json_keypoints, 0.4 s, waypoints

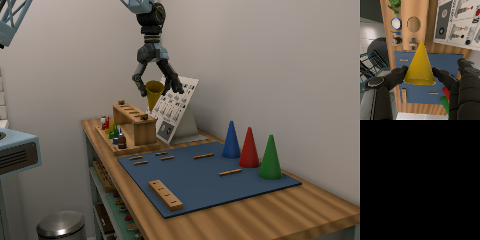R 690 -58 244, -4 -2 -100, 86 -51 -3, 52, tips 0 -39 176, 30 99 175, 0 36 178, -30 99 175. Base. Camera -261 -901 411, 78 59 -22, 60 -80 -4
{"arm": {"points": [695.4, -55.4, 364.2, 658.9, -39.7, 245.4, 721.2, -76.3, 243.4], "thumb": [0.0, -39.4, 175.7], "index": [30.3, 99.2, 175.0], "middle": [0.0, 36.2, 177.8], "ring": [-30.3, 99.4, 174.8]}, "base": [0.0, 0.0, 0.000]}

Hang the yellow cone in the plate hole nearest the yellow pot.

{"arm": {"points": [783.5, 136.9, 362.8, 731.5, 99.1, 257.4, 784.9, 77.8, 254.5], "thumb": [0.0, -26.8, 173.1], "index": [30.3, 99.0, 175.1], "middle": [0.0, 16.7, 173.1], "ring": [-30.3, 99.1, 175.0]}}
